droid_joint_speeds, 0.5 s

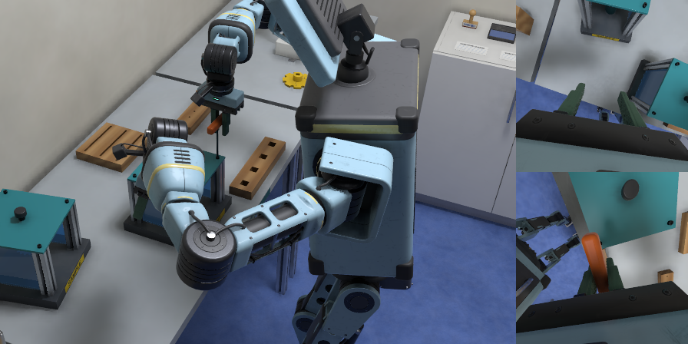R joints 111 35 -93 122 101 -89 12, 338 -115 259, 0 -1 -100, 96 -26 0, 17. L joints 104 55 -83 121 83 -90 -117, 430 240 282, 31 -1 -95, -5 -100 0, 60. Torso joints 515. Base. Camera -10 1374 1325, 13 -77 -62, -98 -19 3

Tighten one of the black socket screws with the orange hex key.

[0.00, 0.00, 0.00, 0.01, 0.00, 0.01, 0.18, 1.00, 0.00, 0.00, 0.00, 0.00, 0.00, 0.00, 0.00, 0.45, 0.000, 0.000, 0.000, 0.000]
